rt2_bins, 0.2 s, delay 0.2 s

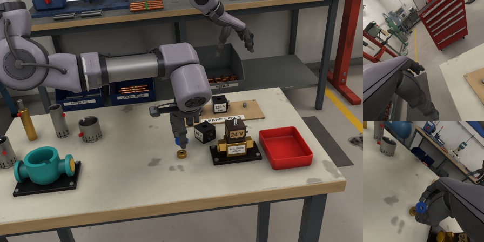R 340 -295 58, 0 0 -100, 10 100 0, 27, tips 15 24 124, 22 67 125, 5 67 125, -12 42 56, -28 40 51. L 623 2 134, 0 0 -100, -100 0 0, 96, tips 15 12 123, 26 -105 124, 5 -106 125, -16 -106 122, -40 -102 103. Camera 156 -1024 589, 21 82 -54, 95 -30 -8

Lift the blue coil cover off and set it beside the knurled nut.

0 127 129 121 128 128 128 221 128 128 128 128 128 128 128 128 128 128 128 128 128 128 128 128 128 128 128 128 128 0 128 128 128 128 128 128 128 128 128 128 128 128 128 128 128
